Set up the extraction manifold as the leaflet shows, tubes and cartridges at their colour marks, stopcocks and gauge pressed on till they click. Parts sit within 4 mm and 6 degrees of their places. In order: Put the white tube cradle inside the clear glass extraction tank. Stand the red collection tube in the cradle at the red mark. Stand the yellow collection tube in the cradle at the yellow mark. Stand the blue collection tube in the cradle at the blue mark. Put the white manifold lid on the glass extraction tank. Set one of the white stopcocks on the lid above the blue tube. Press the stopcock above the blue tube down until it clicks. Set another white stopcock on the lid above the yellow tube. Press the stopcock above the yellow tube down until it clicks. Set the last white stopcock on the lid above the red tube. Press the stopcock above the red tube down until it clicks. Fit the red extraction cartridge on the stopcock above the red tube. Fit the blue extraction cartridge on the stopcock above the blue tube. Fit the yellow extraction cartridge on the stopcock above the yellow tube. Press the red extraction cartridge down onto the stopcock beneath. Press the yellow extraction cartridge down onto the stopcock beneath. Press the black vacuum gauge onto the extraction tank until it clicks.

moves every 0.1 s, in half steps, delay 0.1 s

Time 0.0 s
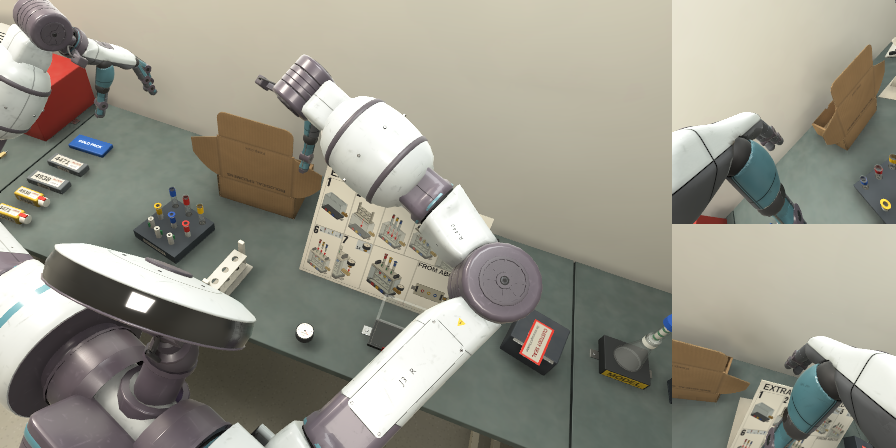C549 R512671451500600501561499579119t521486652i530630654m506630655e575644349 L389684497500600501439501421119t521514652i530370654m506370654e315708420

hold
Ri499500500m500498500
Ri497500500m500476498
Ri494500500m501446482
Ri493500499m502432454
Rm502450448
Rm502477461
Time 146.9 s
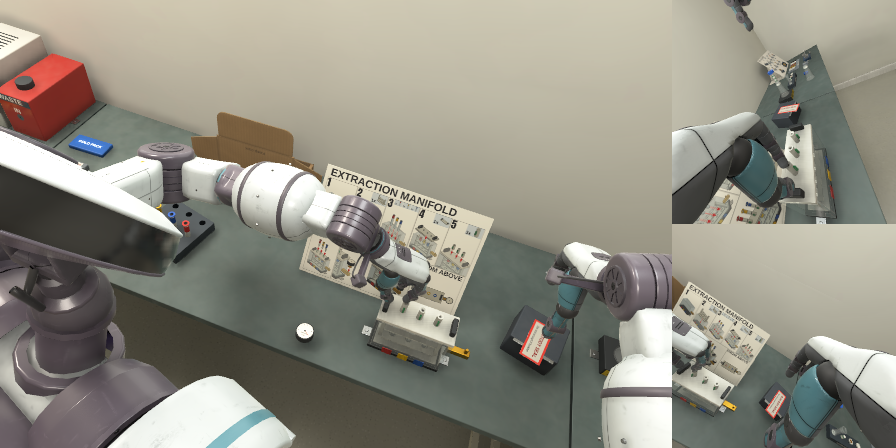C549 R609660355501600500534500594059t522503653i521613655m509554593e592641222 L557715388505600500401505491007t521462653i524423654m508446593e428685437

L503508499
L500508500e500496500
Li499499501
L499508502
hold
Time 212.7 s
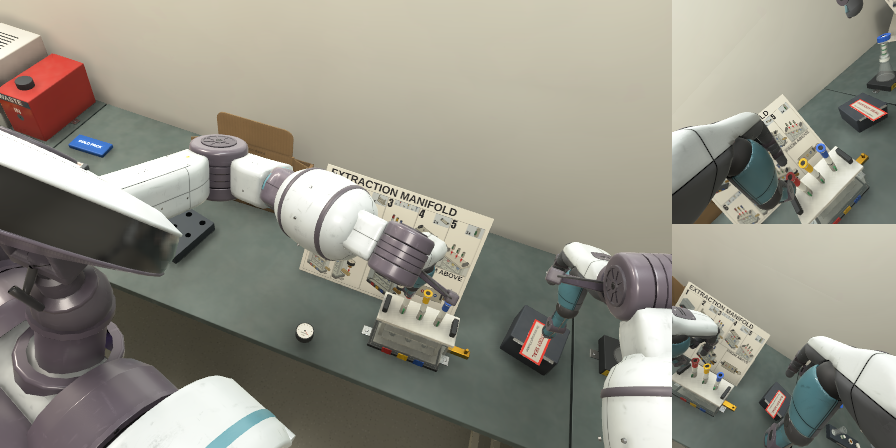C549 R609660355501600500534500594059t522503653i521613655m509554593e592641222 L562697386503600504448505415014t521466653i523418655m509446592e459670430

L507500493500482500500e525482490
L509498494500482500500e525478490
L509502494500482500500e525476490
L509500494500482500500e524468492
L506500494500482500500e525458495
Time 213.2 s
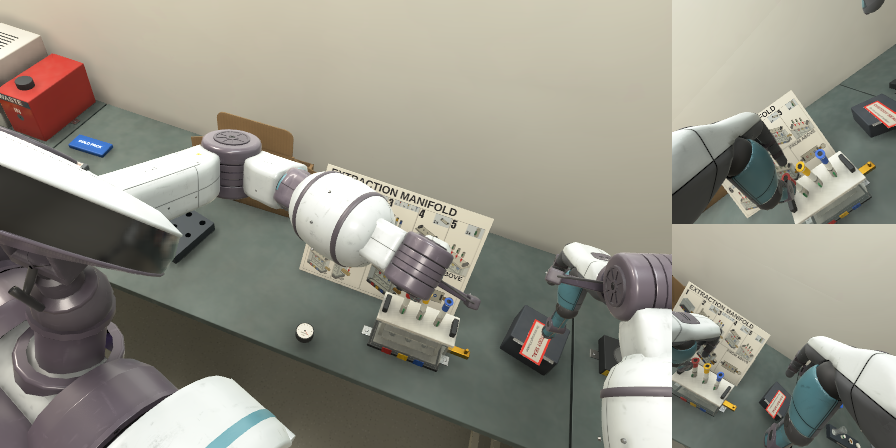C549 R609660355501600500534500594059t522503653i521613655m509554593e592641222 L565697384502600505463505407014t521466653i523418655m509446592e465665427

L508500495500484500500e525446497
L508498495500484500500e525444495
L508498495500482500500e524448492
L509500494500482500500e526452488
L507502493500482500500e525456487
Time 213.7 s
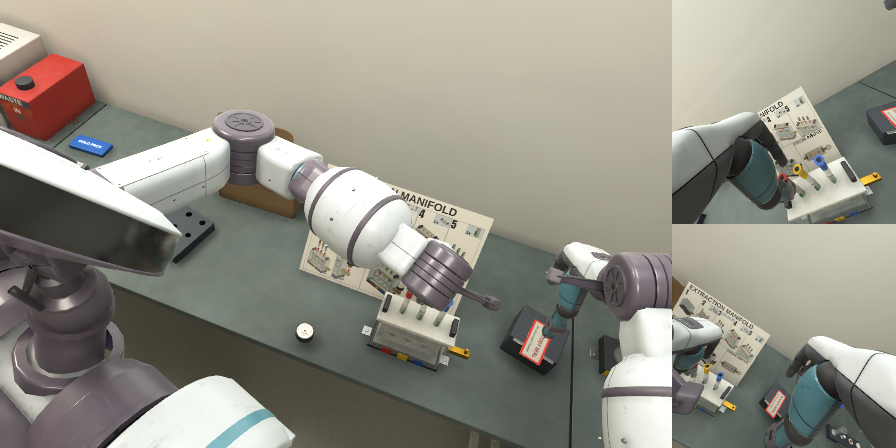C549 R609660355501600500534500594059t522503653i521613655m509554593e591640222 L567697383501600505479505402014t521466653i523418655m509446592e472652426

L506498494500482500500e523458486
L508496495500482500500e524460485
L508500495499484502500e522464484
L509500494500484500500e524466482
L509498494500482500500e522466481
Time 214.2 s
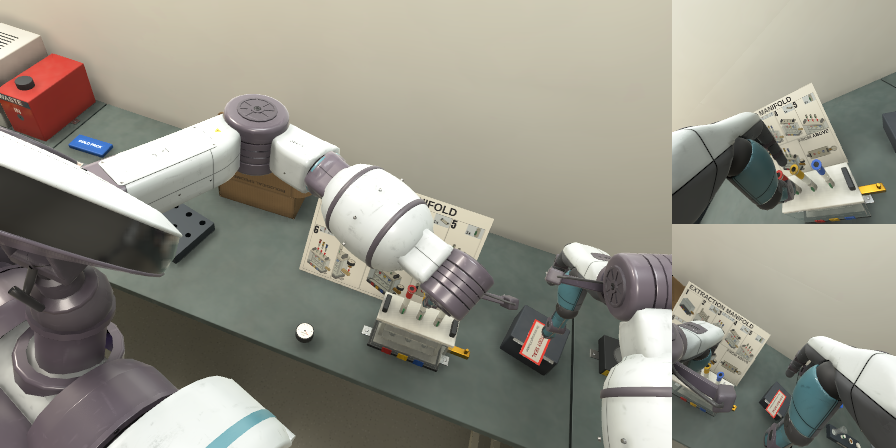C549 R609660355501600500534500594059t522503653i521613655m509554593e592641222 L569697381500600505495505400014t521466653i523418655m509446592e478641422

L506502494500482500500e522472481
L508498495500482500500e520470480
L506500494500482500500e520476480
L506504494500484500500e519480481
L506514494500488500500e515490484
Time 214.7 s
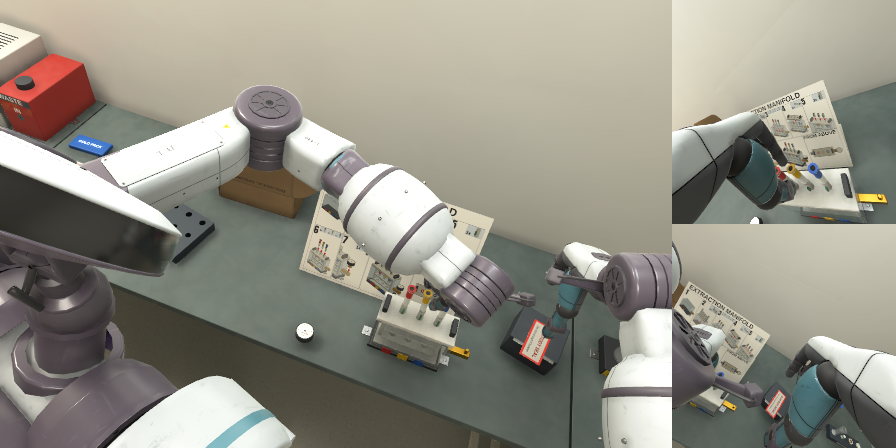C549 R609660355501600500534500594059t522503653i521613655m509554593e591640222 L571697380500600505512505401014t521466653i523418655m509446592e484633417

L504516498500494500500
L500516500
L499518502
L500510500
L502504497
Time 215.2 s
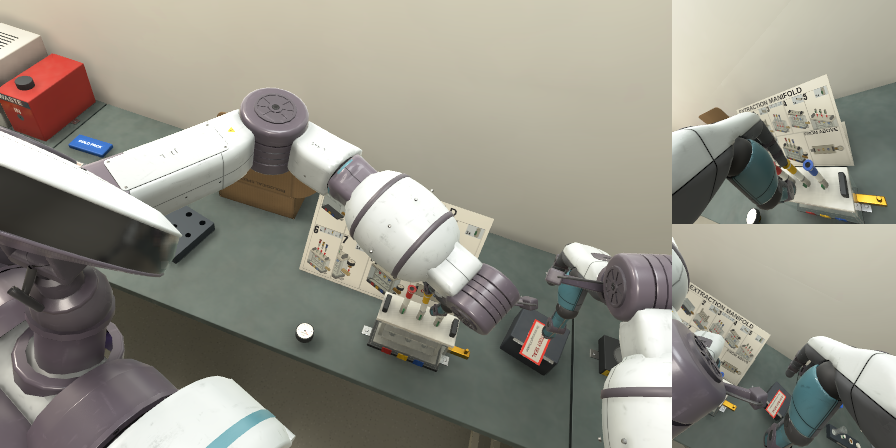C549 R609660355501600500534500594059t522503653i521613655m509554593e591640222 L571701379499600505518505402014t521466653i523418655m509446592e486633415

L503504495
L503504495
L503506495
L502508497
L500512500
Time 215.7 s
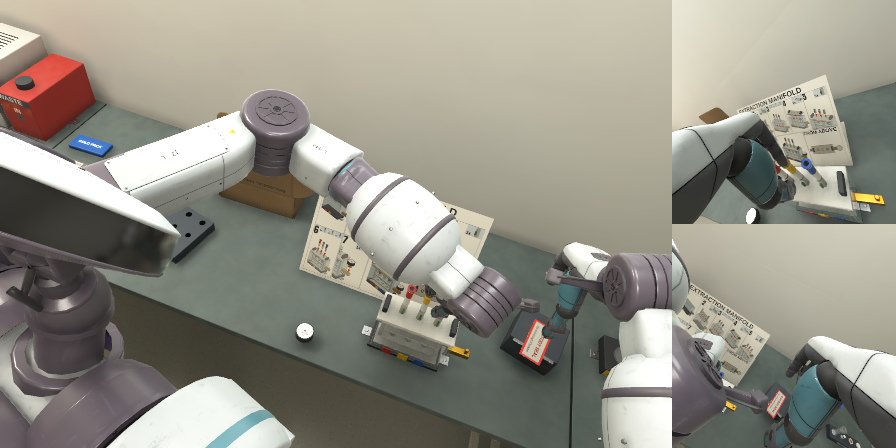C549 R609660355501600500534500594059t522503653i521613655m509554593e591640222 L572701378499600506518506402014t521466653i523418655m509446592e487633414

L500516500
L502520501
hold
hold
L502514501
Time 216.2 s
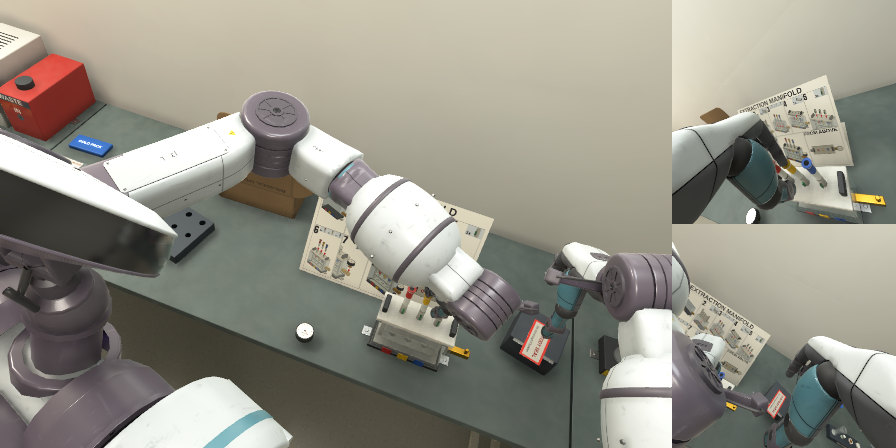C549 R608660355501600500534500594059t522503653i521613655m509554593e591640222 L572701378499600507518507402014t521466653i523418655m509446592e487633413

L502510501
L502506501
L503504499
L502502501
L502500501
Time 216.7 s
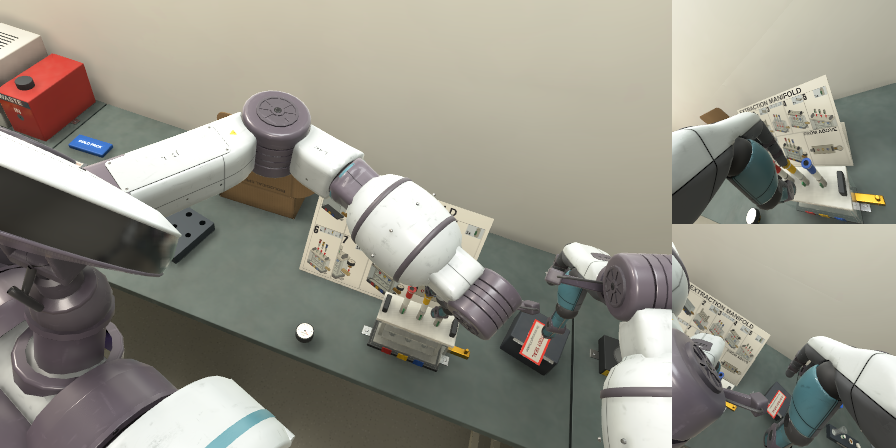C549 R609660355501600500534500594059t522503653i521613655m509554593e592641222 L572701378499600506518506402014t521466653i523418655m509446592e487633413

L500498500
L500494500
L500488500
L500486500e500486500
L500490500
